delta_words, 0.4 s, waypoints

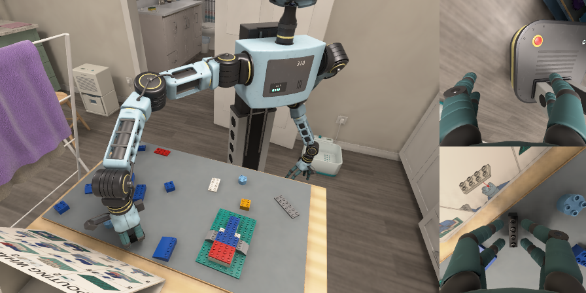R -239 638 379, 0 100 0, -54 0 84, 26, tips 18 -22 131, 19 21 131, -19 21 131, -19 -21 131. L 498 1030 1006, -16 98 -6, -92 -17 -35, 112, tips 19 66 131, 19 -66 131, -19 -66 131, -19 66 131. Base. Camera 1499, 2 62 78, 100 -3 0

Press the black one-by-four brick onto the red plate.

R down 8 tipaway 0 close 15t500509500i500492500m500492500r500508500 L away 1i500500500m500500500r500500500 B500500500
